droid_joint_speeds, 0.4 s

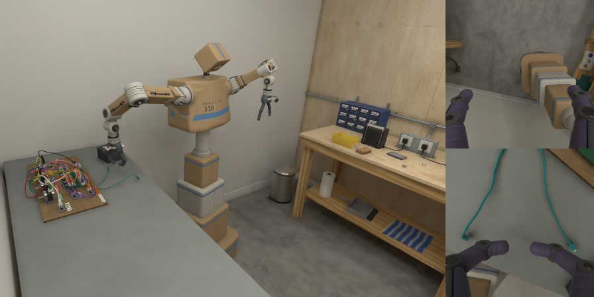R joints -34 109 -108 106 48 10 -107, -119 -587 82, -5 8 -100, -97 -24 3, 25, tips 0 -21 130, 0 20 130. L joints 130 40 -104 124 -83 32 -99, 313 262 295, 0 0 -100, 0 -100 0, 126, tips 0 75 146, 0 -74 147. Torso joints 632. Base. Camera 1184 -1415 814, -54 75 -38, 80 60 6

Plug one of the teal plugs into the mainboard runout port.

[-0.10, -0.26, -0.15, -0.24, 0.12, 0.07, -0.60, 0.80, 0.000, 0.000, 0.000, 0.000, 0.000, 0.000, 0.00, 0.00, 0.00, 0.00, 0.00, 0.00, 0.00, 0.00, 0.000, 0.000, 0.000, 0.000, 0.000, 0.000, 0.000, 0.000, 0.000, 0.000]
